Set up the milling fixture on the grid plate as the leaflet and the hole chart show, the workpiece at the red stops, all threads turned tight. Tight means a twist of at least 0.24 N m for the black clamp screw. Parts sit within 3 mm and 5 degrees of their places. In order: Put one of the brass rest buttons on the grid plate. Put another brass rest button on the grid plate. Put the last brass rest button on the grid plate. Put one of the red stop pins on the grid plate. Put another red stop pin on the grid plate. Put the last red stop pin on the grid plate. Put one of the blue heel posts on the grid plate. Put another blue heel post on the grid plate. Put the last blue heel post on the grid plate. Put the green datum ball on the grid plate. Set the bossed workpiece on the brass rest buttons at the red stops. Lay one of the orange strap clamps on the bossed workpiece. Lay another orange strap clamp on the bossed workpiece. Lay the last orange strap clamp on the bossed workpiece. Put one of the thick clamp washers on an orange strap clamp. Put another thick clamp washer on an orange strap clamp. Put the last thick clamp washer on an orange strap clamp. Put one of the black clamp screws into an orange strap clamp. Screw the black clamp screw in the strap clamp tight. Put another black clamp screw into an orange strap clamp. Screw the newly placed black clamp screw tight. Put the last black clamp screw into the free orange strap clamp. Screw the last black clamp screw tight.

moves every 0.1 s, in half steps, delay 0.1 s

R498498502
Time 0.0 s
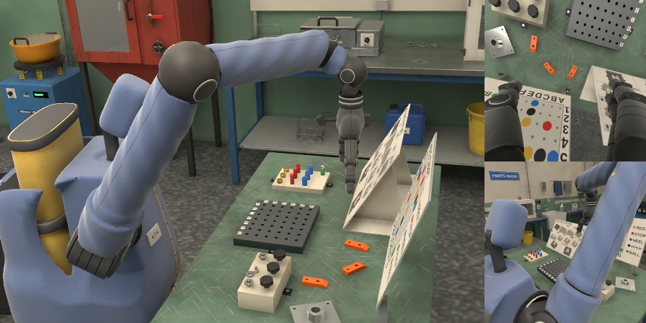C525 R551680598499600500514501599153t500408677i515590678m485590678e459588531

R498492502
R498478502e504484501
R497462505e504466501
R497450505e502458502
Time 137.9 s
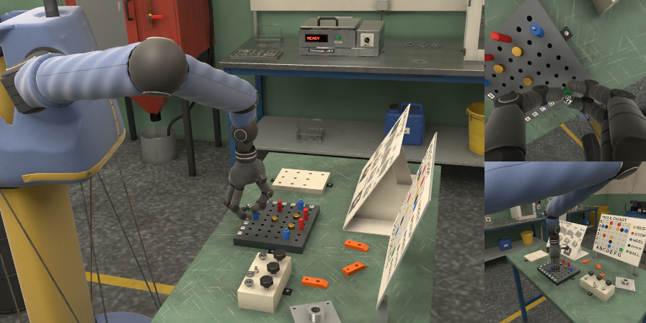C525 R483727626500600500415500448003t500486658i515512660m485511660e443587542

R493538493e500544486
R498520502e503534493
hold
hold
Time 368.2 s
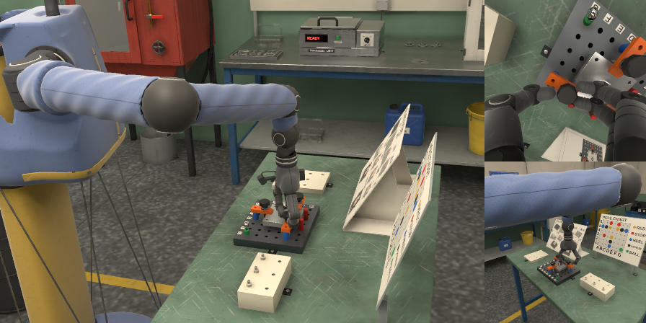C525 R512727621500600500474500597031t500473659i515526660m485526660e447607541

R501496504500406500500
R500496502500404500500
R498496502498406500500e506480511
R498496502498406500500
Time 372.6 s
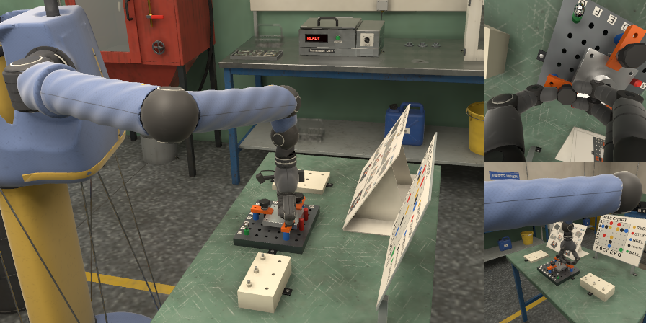C525 R511728621501600500506500600020t500478658i515520659m485521660e446611540

R498496502500546500500e503470508
R498496502500546500500
R498496502500546500500e500484502
R500496502500546500500e503478506
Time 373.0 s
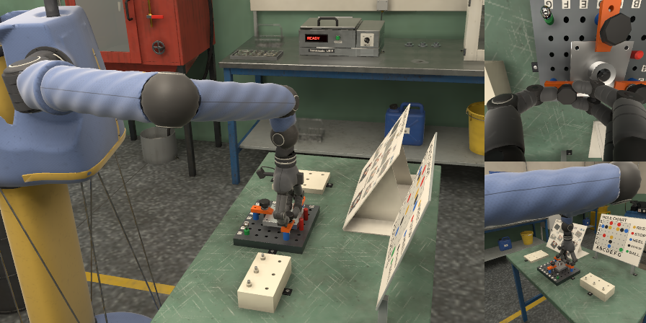C525 R511728621500600499542500591020t500478658i515520659m485521660e447605542

R500496502500546500500
R500496502500546500500e497506494
R500496500500546500500
R500496500500540500500
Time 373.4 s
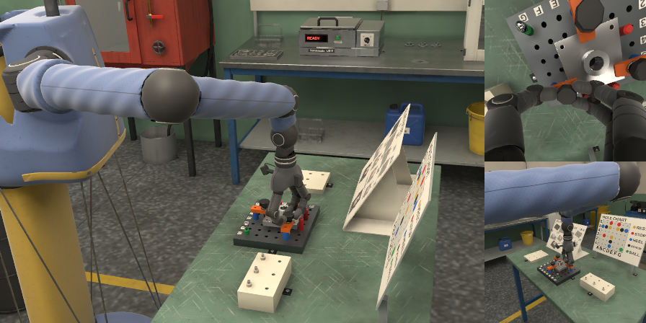C525 R511728621500600500570500571020t500478658i515520659m485521660e447603542

R500496500500528500500
R500496500500518500500
R500496500500516500500m500489494
R500496500500516500500
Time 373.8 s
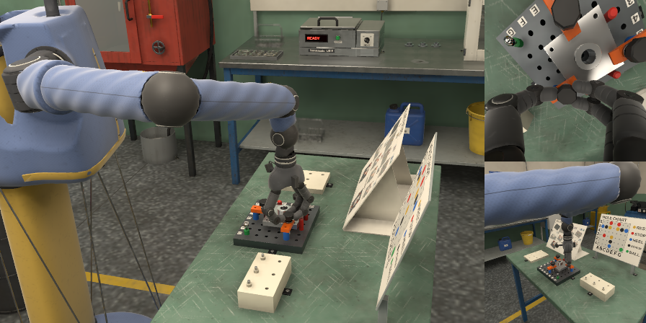C525 R511728621500600500584500554020t500478658i515520659m485521660e447604542

R500496500500516500500
R500496500500518500500
R498498502500498500500
hold
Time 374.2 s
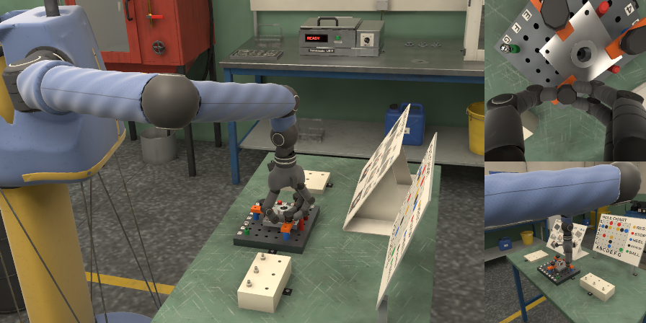C525 R511728621500600500590500544020t500478658i515520659m485521659e447605542

hold
hold
hold
hold
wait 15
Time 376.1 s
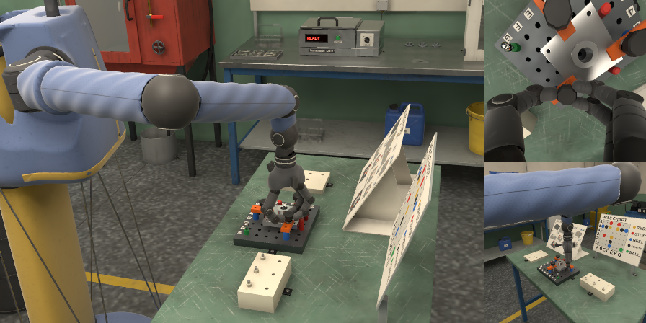C525 R511728621500600500588500548020t500478658i515520659m485520659e447605542

hold
hold
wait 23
R498496502t500507496i500495498m500493497
Rt500501500i500499500m500499500e503488506
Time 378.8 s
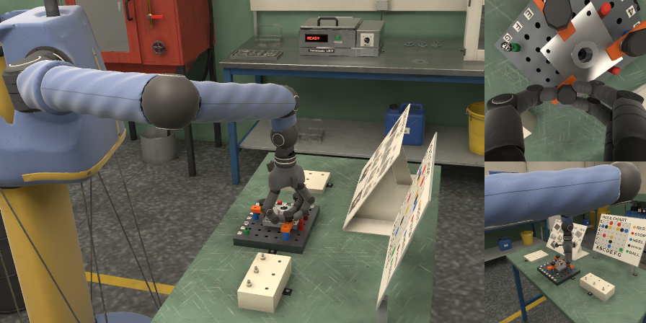C525 R511728621500600500588500548020t500478658i515520659m485521659e447605542

Rt500499500i500501500m500501500
Rt500498500i500502500m500502500
Rt500497500i500504500m500503500
Rt500494500i500506500m500506500
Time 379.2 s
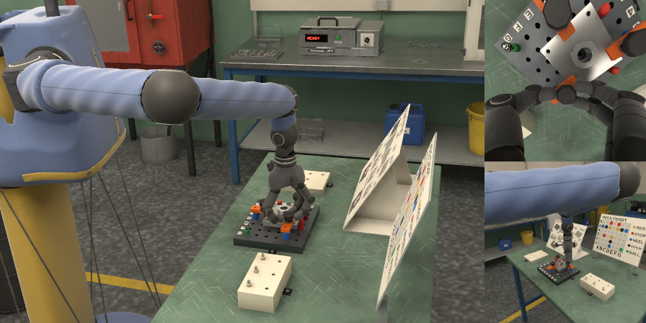C525 R511728621500600500588500548025t500475659i515522660m485523660e447603542

Ri500507500m500506500
Ri500504500m500504500
Rt500499500
hold
Re500496500
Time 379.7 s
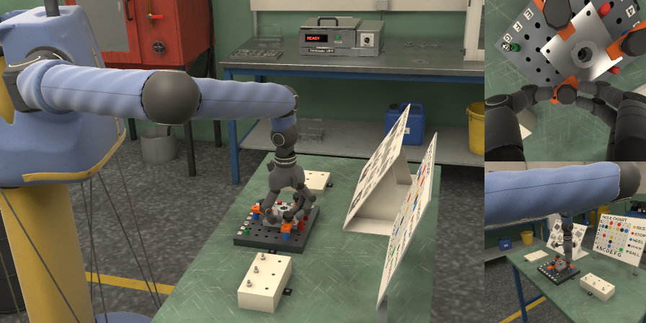C525 R511728621500600500588500548037t500470658i515529660m485529660e447603542

Re503488506
R498492502
R499482504e498488500
R498472502e496484499
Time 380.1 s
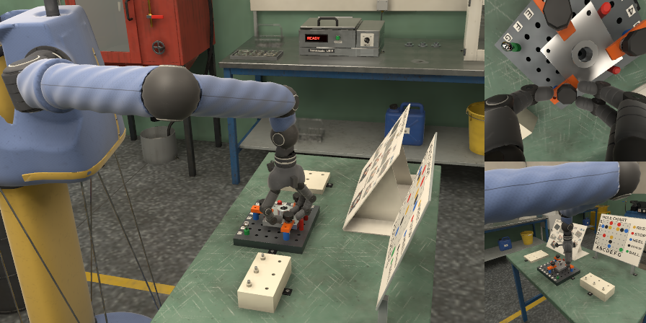C525 R511727621500600500588500548037t500470658i515529660m485529660e447601543

R498462502e496480501
R498450502
R498432502e489464498
R498418502e487432506
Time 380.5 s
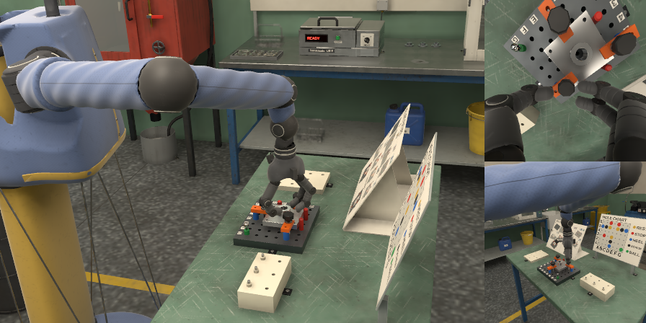C525 R511720621500600500588500548037t500470658i515529660m485529660e446596543

R499408504e485422510
R493406505e483438505
R485404508e479450497
R468416513t500494500i500506500m500506500e475446498
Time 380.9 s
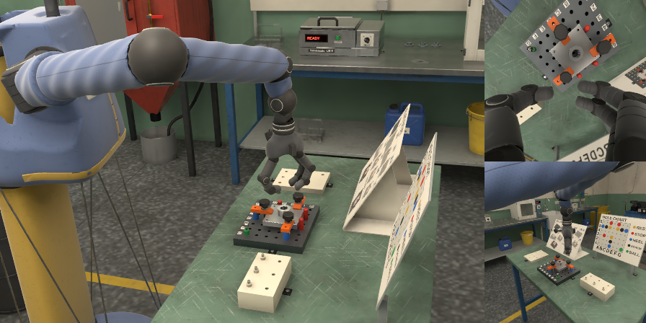C525 R510699621501600500588500548037t500470658i515529660m485529660e441578543

R441442522t500491506i500509507m500509507e472436503
R420472531t500489509e475458496
R416492534i500506507m500506507e484488490
R430506528501500504500t500495505i500503504m500503504e492506489
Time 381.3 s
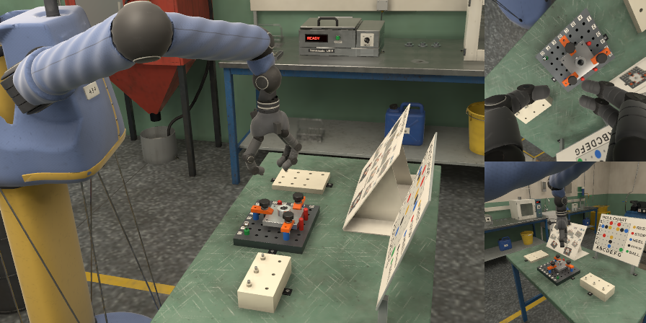C525 R499689625501600499588499548054t500461664i515537665m485537666e436569543

R454516518t500497503i500502502m500502502
R475518510t500500501
R489510506t500501499
Rt500502498
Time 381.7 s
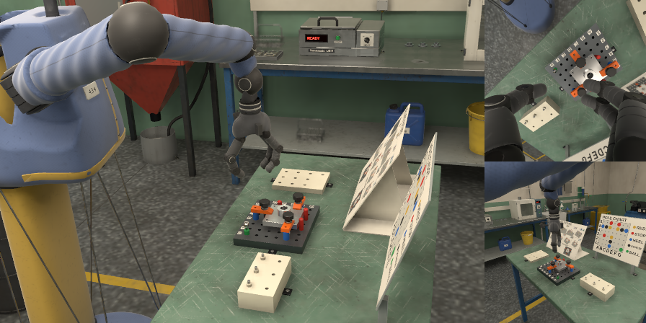C525 R488691629500600500588501548062t500456670i515540669m485540669e435570542

hold
hold
hold
hold
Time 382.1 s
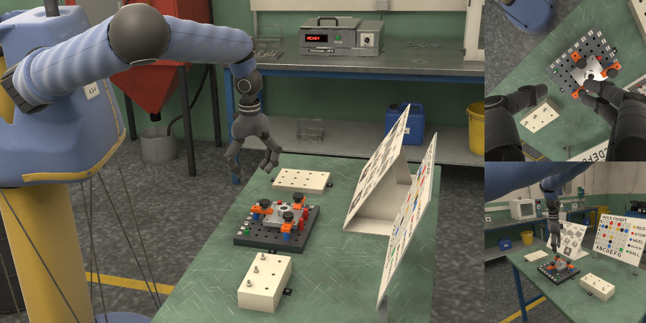C525 R488692629499600500588501548060t500458668i515540669m485540669e435570542

hold
hold
hold
hold
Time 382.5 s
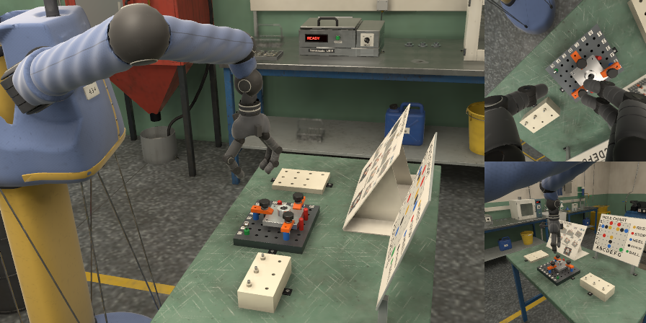C525 R488692629499600500588501548060t500458668i515540669m485540669e435570542

hold
hold
hold
hold
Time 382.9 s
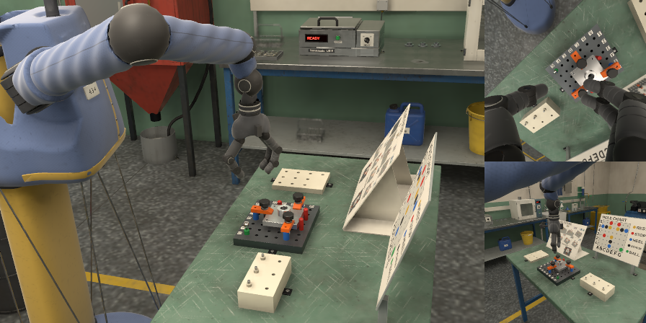C525 R488692629499600500588501548060t500458668i515540669m485540669e435570542

done
